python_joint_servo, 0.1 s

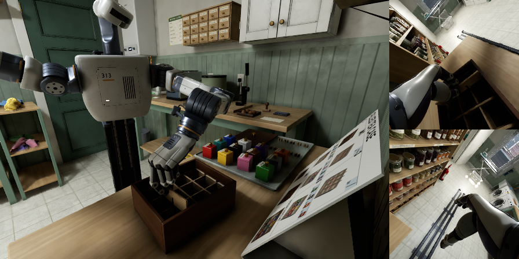R joints 146 65 -117 115 -97 114 -79, 444 -392 355, 0 0 -100, 42 -91 0, 96, tips 15 -12 123, 21 106 124, 4 106 125, -13 107 122, -28 104 102. L joints 72 23 -69 76 92 -65 -39, 606 3 97, 4 -3 -100, -11 99 -4, 1, tips 16 -38 125, 25 -54 127, 6 -53 125, -10 -42 58, -22 -41 53. Torso joints 660. Base. Camera 970 -127 376, -82 48 -32, 51 86 -1
right.servo_j([2.548, 1.126, -2.046, 2.009, -1.685, 1.994, -1.372])
right.gripper.move(0.096)
right.move_thumb(0.015, -0.012, 0.123)
right.move_index(0.021, 0.106, 0.124)
right.move_middle(0.004, 0.106, 0.125)
right.move_ring(-0.013, 0.107, 0.122)
right.move_little(-0.028, 0.104, 0.102)
left.servo_j([1.256, 0.400, -1.211, 1.327, 1.609, -1.142, -0.675])
left.gripper.move(0.001)
left.move_thumb(0.016, -0.038, 0.125)
left.move_index(0.025, -0.054, 0.127)
left.move_middle(0.006, -0.053, 0.125)
left.move_ring(-0.010, -0.042, 0.058)
left.move_little(-0.022, -0.041, 0.053)
torso.move(0.660)
base.move(0.000, 0.000, 0.000)

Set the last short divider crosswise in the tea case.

right.servo_j([2.547, 1.125, -2.046, 2.009, -1.685, 1.993, -1.372])
left.servo_j([1.246, 0.391, -1.199, 1.296, 1.639, -1.157, -0.736])
left.gripper.move(0.000)
left.move_thumb(0.017, -0.049, 0.122)
left.move_index(0.024, -0.049, 0.125)
left.move_middle(0.006, -0.049, 0.123)
left.move_ring(-0.011, -0.042, 0.057)
left.move_little(-0.021, -0.041, 0.053)
